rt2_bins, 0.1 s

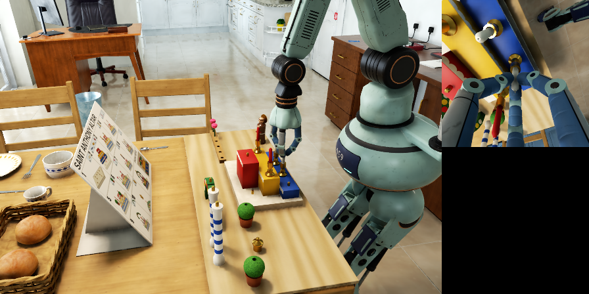R 293 32 145, -1 2 -100, -49 87 2, 5, tips 0 -11 146, 9 5 146, -8 5 146. Base. Camera 636 922 663, -15 -87 -47, -98 18 -2

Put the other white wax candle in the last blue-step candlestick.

0 128 128 126 128 128 128 255 128 128 128 128 128 128 128 128 128 128 128 128
